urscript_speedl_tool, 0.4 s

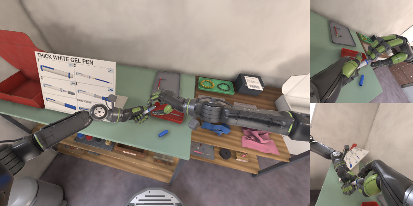R -10 416 331, -68 73 11, -55 -60 58, 19, tips 15 30 124, 23 64 126, 7 64 125, -10 40 66, -21 39 60. L -14 488 307, 81 35 -46, -41 -21 -89, 0, tips 54 -100 78, 23 -46 56, 5 -44 53, -13 -42 46, -29 -42 44. Base. Head 0 49. Camera 570, 0 76 66, 100 0 0

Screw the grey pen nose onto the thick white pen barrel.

speedl(in_tool([-0.001, -0.004, 0.001, 0.01, 0.00, -2.09]), a=5) # right
rq_move(204) # right
set_thumb([0.000, 0.000, 0.000]) # right
set_index([0.000, 0.000, 0.000]) # right
set_middle([0.000, 0.000, 0.000]) # right
set_ring([0.000, 0.000, 0.000]) # right
set_little([0.000, 0.000, 0.000]) # right
speedl(in_tool([0.000, 0.000, 0.000, 0.00, 0.00, 0.00]), a=5) # left
rq_move(255) # left
set_thumb([0.000, 0.000, 0.000]) # left
set_index([0.000, 0.000, 0.000]) # left
set_middle([0.000, 0.000, 0.000]) # left
set_ring([0.000, 0.000, 0.000]) # left
set_little([0.000, 0.000, 0.000]) # left
set_base([0.000, 0.000, 0.000])
set_head([0.00, 0.00])
